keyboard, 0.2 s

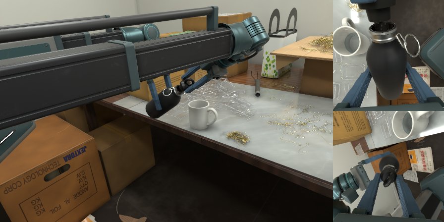R 47 226 667, -62 61 49, 17 72 -67, 37. L -31 313 729, 17 98 -13, -62 0 -78, 68. Camera 441, -4 43 90, 100 9 0

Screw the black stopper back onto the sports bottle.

R> a3 f1 w2 x11 L> d1 r1 x11
